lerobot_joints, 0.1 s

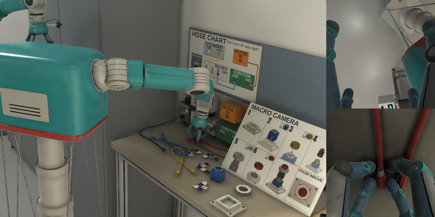R joints 57 67 -88 67 108 -50 -106, 487 -481 14, 8 15 -98, -33 94 12, 25, tips 0 -19 123, 19 0 123, 0 20 123, -19 0 123. L joints 99 62 -46 133 -50 102 11, 238 179 428, 0 -1 -100, 0 -100 1, 126, tips 0 73 123, 73 0 123, 0 -73 123, -73 0 123. Torso joints 555. Camera -1181 -843 835, 88 28 -37, 32 -95 3
{"right_j1.pos": 57.1, "right_j2.pos": 66.9, "right_j3.pos": -87.6, "right_j4.pos": 66.9, "right_j5.pos": 108.1, "right_j6.pos": -50.4, "right_j7.pos": -105.7, "right_grip.pos": 20, "right_thumb_x.pos": 0.0, "right_thumb_y.pos": -18.5, "right_thumb_z.pos": 122.5, "right_index_x.pos": 18.8, "right_index_y.pos": 0.0, "right_index_z.pos": 122.5, "right_middle_x.pos": 0.0, "right_middle_y.pos": 19.9, "right_middle_z.pos": 123.2, "right_ring_x.pos": -18.6, "right_ring_y.pos": 0.0, "right_ring_z.pos": 123.3, "left_j1.pos": 99.3, "left_j2.pos": 62.4, "left_j3.pos": -45.6, "left_j4.pos": 133.0, "left_j5.pos": -50.0, "left_j6.pos": 102.2, "left_j7.pos": 11.2, "left_grip.pos": 100, "left_thumb_x.pos": 0.0, "left_thumb_y.pos": 72.7, "left_thumb_z.pos": 123.1, "left_index_x.pos": 72.8, "left_index_y.pos": 0.0, "left_index_z.pos": 123.1, "left_middle_x.pos": 0.0, "left_middle_y.pos": -72.8, "left_middle_z.pos": 123.1, "left_ring_x.pos": -72.8, "left_ring_y.pos": 0.0, "left_ring_z.pos": 123.1, "t1.pos": 555.4}

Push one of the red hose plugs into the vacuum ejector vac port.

{"right_j1.pos": 56.6, "right_j2.pos": 66.4, "right_j3.pos": -87.6, "right_j4.pos": 66.4, "right_j5.pos": 108.4, "right_j6.pos": -50.2, "right_j7.pos": -106.2, "right_grip.pos": 14, "right_thumb_x.pos": 0.0, "right_thumb_y.pos": -14.9, "right_thumb_z.pos": 123.5, "right_index_x.pos": 15.6, "right_index_y.pos": 0.0, "right_index_z.pos": 123.1, "right_middle_x.pos": 0.0, "right_middle_y.pos": 15.0, "right_middle_z.pos": 123.1, "right_ring_x.pos": -13.4, "right_ring_y.pos": 0.0, "right_ring_z.pos": 122.8, "left_j1.pos": 99.3, "left_j2.pos": 62.3, "left_j3.pos": -45.6, "left_j4.pos": 132.8, "left_j5.pos": -50.1, "left_j6.pos": 102.3, "left_j7.pos": 11.1, "left_grip.pos": 100, "left_thumb_x.pos": 0.0, "left_thumb_y.pos": 72.7, "left_thumb_z.pos": 123.1, "left_index_x.pos": 72.8, "left_index_y.pos": 0.0, "left_index_z.pos": 123.1, "left_middle_x.pos": 0.0, "left_middle_y.pos": -72.8, "left_middle_z.pos": 123.1, "left_ring_x.pos": -72.8, "left_ring_y.pos": 0.0, "left_ring_z.pos": 123.1, "t1.pos": 555.1}
